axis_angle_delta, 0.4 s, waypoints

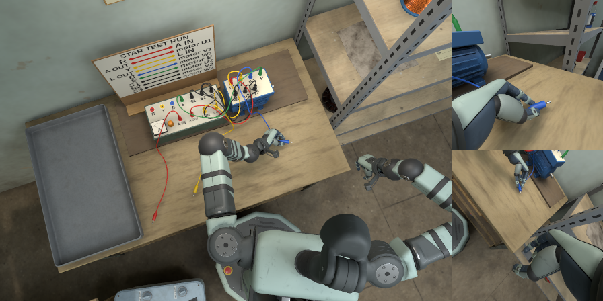R 384 -258 971, -28 -16 -94, 81 49 -33, 17, tips 13 18 104, 13 60 105, 5 36 63, -8 34 56. L 510 27 843, 1 -71 -71, -100 0 0, 1, tips 13 -29 105, 14 -48 107, 5 -37 59, -8 -34 53. Base. Camera 96 211 2268, 24 3 -97, 11 -99 0

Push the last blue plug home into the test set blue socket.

right position: -0.1 0.0 0.0; rotation: -0.82 -0.55 -0.17 0.1; gripper: 1.7; thumb: 0.0 0.0 0.0; index: 0.0 0.0 0.0; middle: 0.1 0.0 0.0; ring: 0.0 0.0 0.0
left position: 0.1 0.4 8.3; rotation: -0.02 0.00 1.00 15.0; gripper: 0.0; thumb: 0.1 -1.4 -0.4; index: 0.1 1.5 -0.5; middle: 0.0 0.0 -0.4; ring: 0.0 0.0 -0.3
base: 0.0 0.0 0.0
